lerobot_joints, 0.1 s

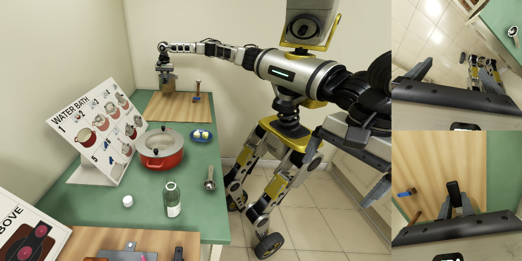R joints 97 83 -99 54 -87 88 -95, 350 -670 148, 0 0 -100, 91 -41 0, 22. L joints 146 87 -124 126 106 -106 40, 300 355 261, 0 0 -100, 0 -100 0, 110. Torso joints 407. Base. Camera 673 460 530, -37 -75 -55, -91 42 3
{"right_j1.pos": 96.7, "right_j2.pos": 82.9, "right_j3.pos": -99.3, "right_j4.pos": 54.4, "right_j5.pos": -87.4, "right_j6.pos": 88.2, "right_j7.pos": -94.7, "right_grip.pos": 20, "left_j1.pos": 146.4, "left_j2.pos": 86.7, "left_j3.pos": -123.9, "left_j4.pos": 125.7, "left_j5.pos": 105.8, "left_j6.pos": -106.4, "left_j7.pos": 40.4, "left_grip.pos": 100, "t1.pos": 407.2, "forward.pos": 0.0, "left.pos": 0.0, "turn_left.pos": 0.0}

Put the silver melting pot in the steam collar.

{"right_j1.pos": 103.0, "right_j2.pos": 82.0, "right_j3.pos": -94.8, "right_j4.pos": 53.9, "right_j5.pos": -93.4, "right_j6.pos": 97.7, "right_j7.pos": -94.0, "right_grip.pos": 0, "left_j1.pos": 146.4, "left_j2.pos": 86.8, "left_j3.pos": -123.9, "left_j4.pos": 125.6, "left_j5.pos": 105.7, "left_j6.pos": -106.4, "left_j7.pos": 40.3, "left_grip.pos": 100, "t1.pos": 407.3, "forward.pos": 0.0, "left.pos": -0.1, "turn_left.pos": 0.0}
